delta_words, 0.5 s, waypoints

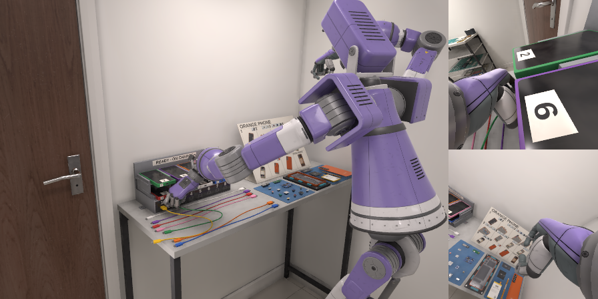R 432 97 1486, 0 100 0, -63 0 77, 11, tips 17 28 106, 17 66 108, 6 43 74, -10 40 66. L -190 562 1184, -26 93 25, 67 -2 74, 9, tips 17 -30 108, 18 -63 109, 6 -45 63, -10 -43 56. Base. Camera 1428, 0 27 96, 100 -1 0

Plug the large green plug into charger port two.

R right 0 open 1t500500499i500500500m500500500r500500501 L right 4 down 1 near 5 cw 6 open 1t500500499i500498499m500501502r500501502 B500500500
